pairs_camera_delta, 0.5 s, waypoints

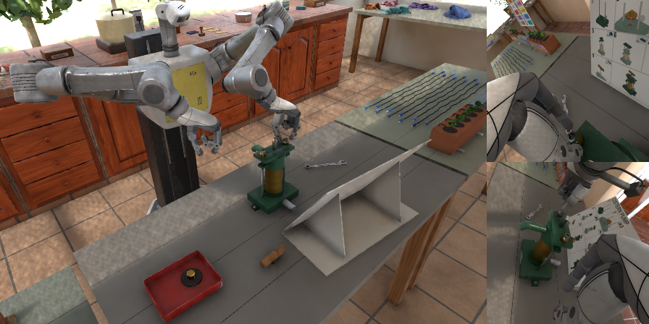R -103 -34 934, 3 82 57, 98 -12 13, 11, tips 15 31 134, 16 70 135, 7 47 80, -11 43 71. L 137 -80 1055, 3 82 57, -94 22 -26, 12, tips 15 -31 134, 16 -70 136, 7 -47 80, -11 -44 72. Base. Camera 765, -3 -82 -57

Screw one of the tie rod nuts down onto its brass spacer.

R: grip=+1 thumb thumb_x=+0 thumb_y=-1 thumb_z=-1 index index_x=+0 index_y=+1 index_z=+0 middle middle_x=+0 middle_y=+0 middle_z=+0 ring ring_x=+0 ring_y=+0 ring_z=-1 | L: position x=+0 y=+1 z=+0 rotation rx=+0.1 ry=+0.2 rz=+0.1 grip=-10 thumb thumb_x=+2 thumb_y=-7 thumb_z=+0 index index_x=+1 index_y=+9 index_z=+0 middle middle_x=+0 middle_y=+0 middle_z=+0 ring ring_x=+0 ring_y=+0 ring_z=+0 | base forward=+0 left=+0 turn_left=+0.0
